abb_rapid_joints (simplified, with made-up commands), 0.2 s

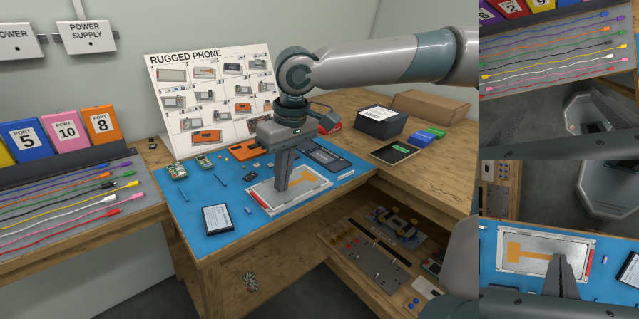R joints 135 60 -123 126 111 -84 55, 456 -325 27, 0 -1 -100, -7 100 -1, 2. L joints 145 35 -123 91 132 -94 44, 554 249 227, 0 0 -100, 0 -100 0, 128. Torso joints 462. Base. Head -28 34. Camera 131 -42 384, 73 -39 -56, -47 -88 0
T_ROB_R: MoveAbsJ [135.1,59.5,-123.4,126.0,111.0,-83.7,54.9], v10, fine, tool0;
T_ROB_R: g_MoveTo 1.7;
T_ROB_L: MoveAbsJ [144.9,35.4,-123.2,91.5,132.0,-93.7,44.4], v10, fine, tool0;
T_ROB_L: g_MoveTo 128.0;
Set_torso [461.6];
Set_base [0.0,0.0,0.0];
Set_head [-28.0,34.0];

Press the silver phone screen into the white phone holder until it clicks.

T_ROB_R: MoveAbsJ [134.3,59.9,-123.8,126.7,109.7,-82.9,55.3], v20, fine, tool0;
T_ROB_R: g_MoveTo 0.0;
T_ROB_L: MoveAbsJ [144.8,35.3,-123.1,91.3,132.0,-93.8,44.3], v10, fine, tool0;
